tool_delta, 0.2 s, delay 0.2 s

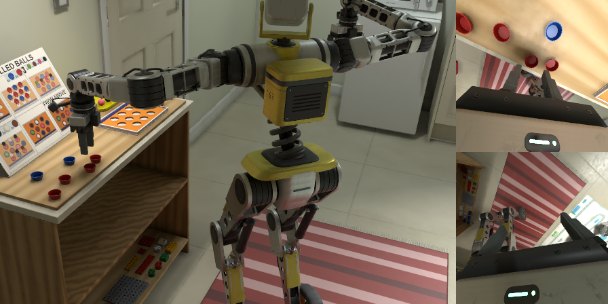R 456 607 1909, 0 100 0, 92 0 38, 110. L -398 754 1397, 0 100 0, 10 0 99, 43. Base. Camera 851, 2 48 88, 100 -4 0

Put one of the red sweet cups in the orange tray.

R500500500 L500500540500500500500 B500500500
